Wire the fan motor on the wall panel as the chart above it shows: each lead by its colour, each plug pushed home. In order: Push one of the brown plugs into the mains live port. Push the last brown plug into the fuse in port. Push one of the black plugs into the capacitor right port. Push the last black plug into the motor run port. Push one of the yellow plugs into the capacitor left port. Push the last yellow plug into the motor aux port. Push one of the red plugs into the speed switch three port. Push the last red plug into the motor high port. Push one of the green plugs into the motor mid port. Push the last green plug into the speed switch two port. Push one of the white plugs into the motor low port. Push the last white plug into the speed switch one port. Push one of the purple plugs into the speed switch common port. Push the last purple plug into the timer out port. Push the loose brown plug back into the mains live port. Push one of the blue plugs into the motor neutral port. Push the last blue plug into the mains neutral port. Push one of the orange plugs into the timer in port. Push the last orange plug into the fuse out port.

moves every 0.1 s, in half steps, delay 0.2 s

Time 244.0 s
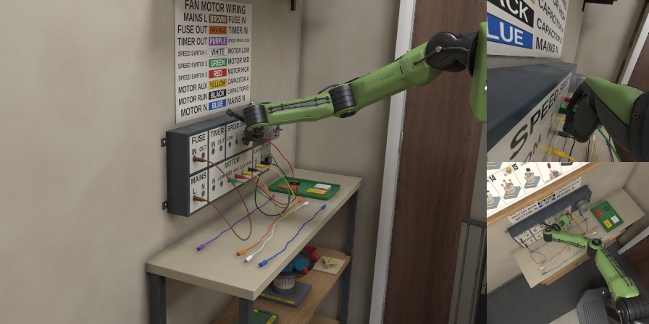C513 R504583676474582551544463582000t514537605i518557609m507545562r490543556e578541641

hold
R502498504500500500500
hold
hold
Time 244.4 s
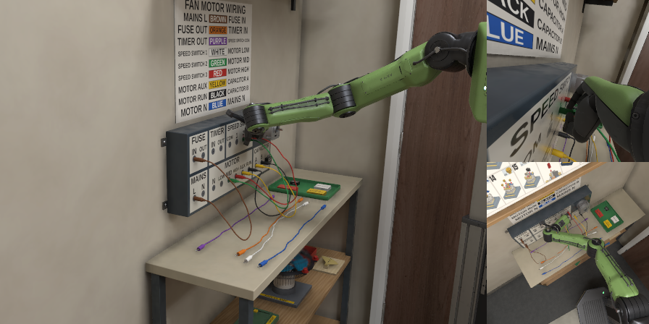C513 R504583676474582551544463582000t514537605i518557609m507545562r490543556e578541641

hold
hold
hold
hold
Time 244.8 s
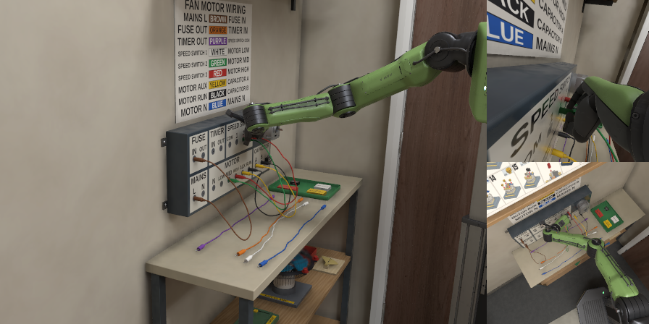C513 R504583676475582551544463582000t514537605i518557609m507545562r490543556e578541641

hold
hold
hold
hold
